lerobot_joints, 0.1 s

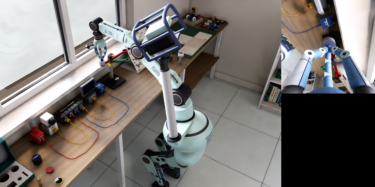R joints -3 33 37 -2 99 52, 583 21 288, -2 -3 -100, 64 -77 1, 0, tips 0 -8 147, 6 3 148, -7 4 148. Torso joints 145. Base. Camera -576 1255 1309, 43 -65 -63, -83 -55 0
{"j1.pos": -2.9, "j2.pos": 32.8, "j3.pos": 37.4, "j4.pos": -2.0, "j5.pos": 99.4, "j6.pos": 52.5, "grip.pos": 0, "thumb_x.pos": 0.0, "thumb_y.pos": -8.1, "thumb_z.pos": 147.2, "index_x.pos": 6.0, "index_y.pos": 3.4, "index_z.pos": 147.8, "middle_x.pos": -6.9, "middle_y.pos": 3.9, "middle_z.pos": 147.6, "t1.pos": 144.9, "forward.pos": 0.0, "left.pos": 0.0, "turn_left.pos": 0.0}

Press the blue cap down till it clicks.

{"j1.pos": -2.9, "j2.pos": 32.6, "j3.pos": 38.4, "j4.pos": -2.0, "j5.pos": 98.6, "j6.pos": 52.5, "grip.pos": 0, "thumb_x.pos": 0.0, "thumb_y.pos": -3.1, "thumb_z.pos": 145.0, "index_x.pos": -0.7, "index_y.pos": -0.4, "index_z.pos": 144.1, "middle_x.pos": -0.2, "middle_y.pos": 0.0, "middle_z.pos": 144.1, "t1.pos": 144.9, "forward.pos": 0.0, "left.pos": -0.1, "turn_left.pos": 0.0}
